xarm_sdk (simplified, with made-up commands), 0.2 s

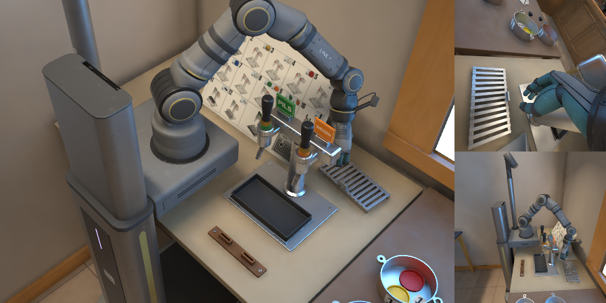R 362 -290 125, 20 8 -98, -79 -58 -21, 13, tips 13 27 103, 20 52 105, 5 54 104. Base. Camera -542 -775 1198, 48 48 -73, 72 -70 1
arm.set_servo_cartesian([362.1, -289.8, 124.9, -168.1, -3.1, -54.6])
arm.set_gripper_position(138)
arm.move_thumb(13.1, 27.1, 103.5)
arm.move_index(19.6, 51.8, 104.7)
arm.move_middle(5.4, 53.8, 104.4)
base.move(0.0, 0.0, 0.0)

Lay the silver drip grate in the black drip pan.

arm.set_servo_cartesian([359.6, -297.5, 104.9, -167.6, -2.4, -66.7])
arm.set_gripper_position(153)
arm.move_thumb(12.6, 26.8, 103.9)
arm.move_index(19.5, 51.4, 104.5)
arm.move_middle(5.5, 52.9, 104.4)
